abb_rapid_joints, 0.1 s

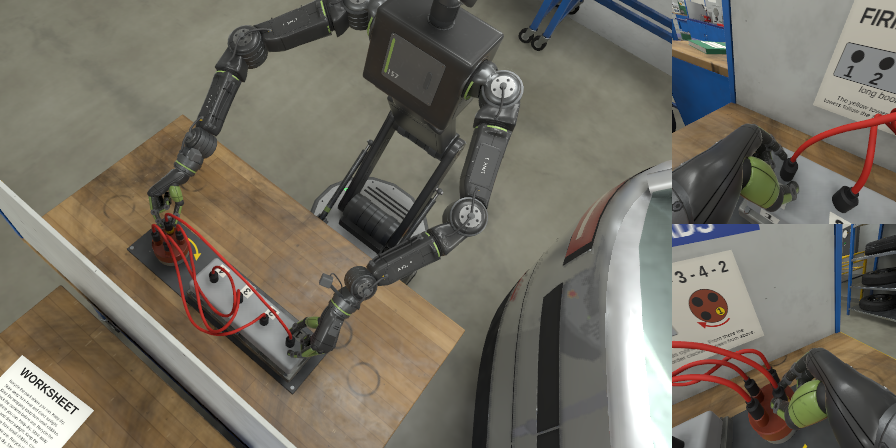R joints 66 37 -84 58 28 -18 118, 733 -255 136, 50 59 -64, 78 -63 4, 5, tips 17 32 124, 16 59 125, 7 45 63, -10 43 56, -22 42 50. L joints 63 24 -76 48 29 -26 110, 751 189 110, 47 -56 -68, -75 -66 1, 20, tips 15 -22 124, 15 -71 125, 6 -44 74, -10 -41 66, -21 -40 59. Torso joints 469. Base. Camera 1089 399 1369, -45 -23 -86, -63 77 12
T_ROB_R: MoveAbsJ [65.7,37.4,-84.5,58.2,27.9,-18.0,118.4], vmax, fine, tool0;
T_ROB_R: g_MoveTo 4.7;
T_ROB_R: Set_thumb [17.2,32.2,123.6];
T_ROB_R: Set_index [16.5,59.1,125.3];
T_ROB_R: Set_middle [6.8,44.9,62.8];
T_ROB_R: Set_ring [-9.9,43.1,55.6];
T_ROB_R: Set_little [-22.1,42.0,50.5];
T_ROB_L: MoveAbsJ [62.7,24.3,-75.8,48.4,29.0,-26.2,110.2], vmax, fine, tool0;
T_ROB_L: g_MoveTo 20.3;
T_ROB_L: Set_thumb [15.1,-22.1,124.1];
T_ROB_L: Set_index [15.3,-71.3,125.3];
T_ROB_L: Set_middle [6.4,-43.7,73.8];
T_ROB_L: Set_ring [-9.8,-40.8,65.6];
T_ROB_L: Set_little [-21.0,-39.5,59.0];
Set_torso [469.1];
Set_base [0.0,0.0,0.0];

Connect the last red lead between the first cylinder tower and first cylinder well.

T_ROB_R: MoveAbsJ [67.0,37.9,-86.3,59.2,29.2,-18.7,118.6], vmax, fine, tool0;
T_ROB_R: g_MoveTo 0.0;
T_ROB_R: Set_thumb [19.2,61.6,110.8];
T_ROB_R: Set_index [21.7,29.8,110.3];
T_ROB_R: Set_middle [6.7,44.3,63.4];
T_ROB_R: Set_ring [-10.0,42.5,55.9];
T_ROB_R: Set_little [-21.7,42.0,50.4];
T_ROB_L: MoveAbsJ [62.5,24.5,-75.7,48.7,28.6,-26.3,110.5], vmax, fine, tool0;
T_ROB_L: Set_thumb [14.9,-22.3,124.1];
T_ROB_L: Set_index [15.3,-71.0,125.2];
T_ROB_L: Set_middle [6.4,-43.5,73.2];
T_ROB_L: Set_ring [-9.8,-40.8,65.7];
T_ROB_L: Set_little [-20.8,-39.5,59.1];
Set_torso [470.1];
Set_base [-0.1,0.1,0.0];
